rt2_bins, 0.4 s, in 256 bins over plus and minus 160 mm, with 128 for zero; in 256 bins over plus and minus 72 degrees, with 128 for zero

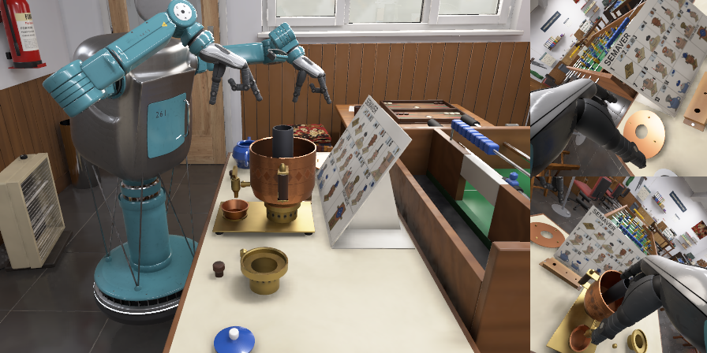R 538 -184 306, 8 4 -100, 94 34 8, 72, tips 15 -12 123, 16 106 124, 6 44 75. L 605 188 231, 5 -2 -100, -100 0 -5, 71, tips 15 12 123, 16 -104 124, 6 -44 74. Base. Camera 1050 -1054 529, -41 82 -40, 90 44 -1

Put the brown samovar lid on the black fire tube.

0 128 128 128 128 128 128 66 128 128 128 128 128 128 128 128 128 128 128 128 128 128 128 67 128 128 128 128 128 128 128 128 128 126 211 120
